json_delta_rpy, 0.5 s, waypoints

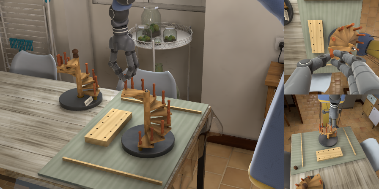R 783 9 1078, -4 1 -100, -99 -17 4, 1, tips 0 -13 176, 15 14 179, -15 8 177. Base. Camera -166 1087 1735, 55 -69 -46, -79 -61 -3

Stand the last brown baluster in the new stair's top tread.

{"arm": {"position": {"x": -1.3, "y": 4.1, "z": -6.9}, "rotation": {"roll": -2.4, "pitch": -1.0, "yaw": 0.0}, "grip": 0.00, "thumb": {"thumb_x": 0.0, "thumb_y": 2.9, "thumb_z": -1.2}, "index": {"index_x": 0.0, "index_y": -5.0, "index_z": -1.9}, "middle": {"middle_x": 0.0, "middle_y": 0.7, "middle_z": 0.0}}, "base": {"forward": 0.0, "left": 0.1, "turn_left": 0.0}}
